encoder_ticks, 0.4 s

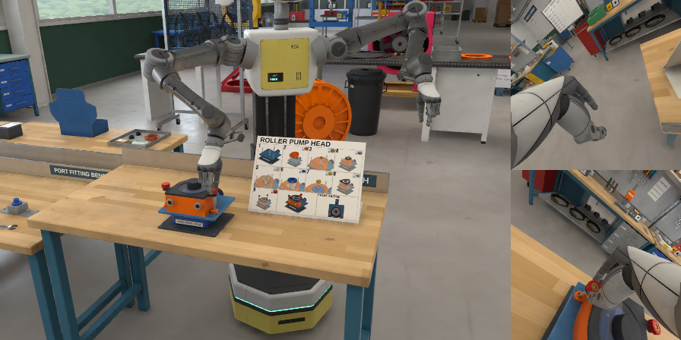R joints 67 69 -87 96 -135 58 -88, 635 -379 1012, 0 0 -100, 87 -50 0, 10, tips 16 32 134, 16 70 135, 7 47 76, -11 44 67. L joints 4 112 -36 131 39 -28 74, 487 477 1159, 0 -1 -100, -100 0 0, 24, tips 14 -23 134, 16 -79 135, 7 -47 80, -11 -44 72. Torso joints 916. Base. Camera 2111 -485 1638, -92 16 -35, 18 98 -2
2807,2834,1055,3137,514,2710,1047,10,16,32,134,16,70,135,7,47,76,-11,44,67,2089,3325,1639,3542,2497,1728,2885,24,14,-23,134,16,-79,135,7,-47,80,-11,-44,72,916,0,0,2048

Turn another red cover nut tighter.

2807,2834,1055,3137,515,2711,1047,0,18,64,121,22,36,120,7,47,71,-11,45,62,2089,3325,1639,3542,2497,1729,2885,24,14,-23,135,17,-79,135,7,-47,81,-11,-44,72,916,0,0,2048
